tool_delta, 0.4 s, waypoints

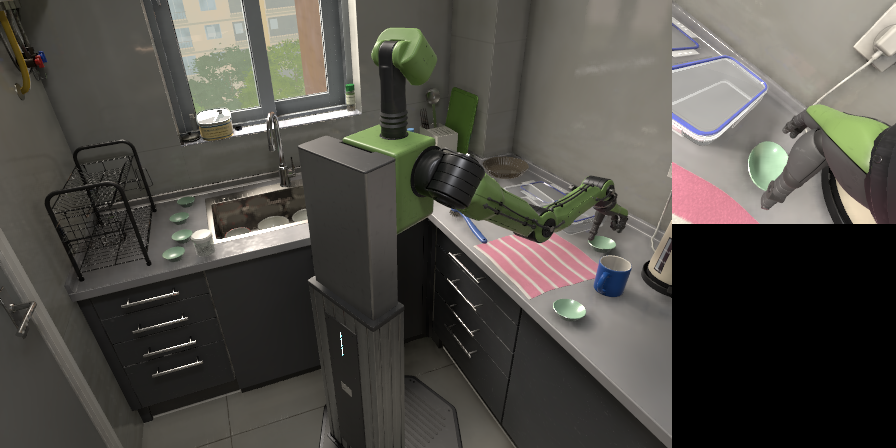R 813 826 1215, 0 100 0, 93 0 37, 95, tips 15 -8 124, 24 102 125, 6 102 125, -10 40 66. Base. Camera 1710, -4 51 86, 100 8 0

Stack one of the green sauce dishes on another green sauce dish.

R500500538500500499501t500500500i501500500m500500500r500500500 B500500500
